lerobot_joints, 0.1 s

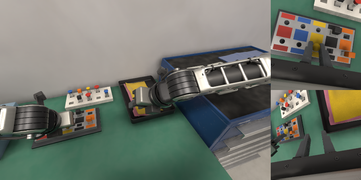R joints 93 62 -105 138 47 -55 -80, 411 -138 130, 56 32 -76, -5 -91 -42, 29. L joints 101 34 -125 115 -133 58 97, 482 130 51, 54 -3 -84, -5 -100 0, 17. Torso joints 402. Base. Head -20 40. Camera 120 -29 465, 72 -26 -64, -34 -94 0
{"right_j1.pos": 93.3, "right_j2.pos": 62.1, "right_j3.pos": -105.3, "right_j4.pos": 137.6, "right_j5.pos": 47.4, "right_j6.pos": -55.4, "right_j7.pos": -79.8, "right_grip.pos": 26, "left_j1.pos": 100.5, "left_j2.pos": 34.4, "left_j3.pos": -125.0, "left_j4.pos": 115.1, "left_j5.pos": -132.9, "left_j6.pos": 57.9, "left_j7.pos": 96.5, "left_grip.pos": 15, "t1.pos": 402.1, "forward.pos": 0.0, "left.pos": 0.0, "turn_left.pos": 0.0, "pan.pos": -20.1, "tilt.pos": 40.0}

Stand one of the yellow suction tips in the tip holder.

{"right_j1.pos": 93.0, "right_j2.pos": 62.0, "right_j3.pos": -105.4, "right_j4.pos": 137.5, "right_j5.pos": 47.0, "right_j6.pos": -55.3, "right_j7.pos": -79.6, "right_grip.pos": 26, "left_j1.pos": 100.6, "left_j2.pos": 34.2, "left_j3.pos": -125.3, "left_j4.pos": 115.0, "left_j5.pos": -133.1, "left_j6.pos": 57.7, "left_j7.pos": 96.8, "left_grip.pos": 11, "t1.pos": 403.8, "forward.pos": -0.1, "left.pos": 0.0, "turn_left.pos": 0.0, "pan.pos": -20.1, "tilt.pos": 40.0}
